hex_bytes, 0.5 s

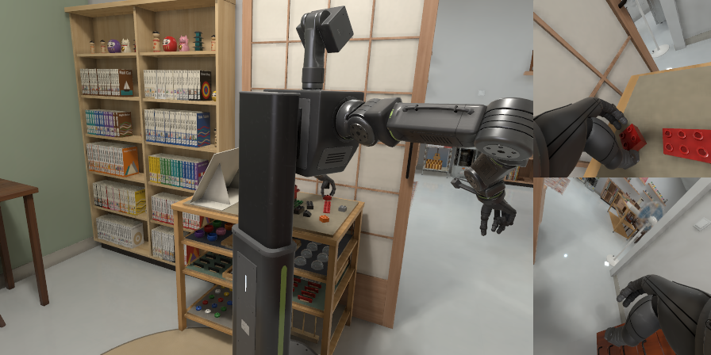R 649 379 912, 0 100 0, 91 0 41, 41, tips 13 12 105, 20 66 106, 5 66 105, -8 33 55, -18 33 50. L 333 537 1722, 0 100 0, -88 0 -47, 41, tips 13 -12 104, 20 -66 105, 5 -66 105, -8 -34 55, -18 -32 50. Base. Camera 578, 1 25 97, 100 -3 0

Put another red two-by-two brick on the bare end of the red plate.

8008008008008008007C08008008008008008008008008008008008008008008007FC8028438008008009287FF7CB800800835800801834800800800800800800800800800800
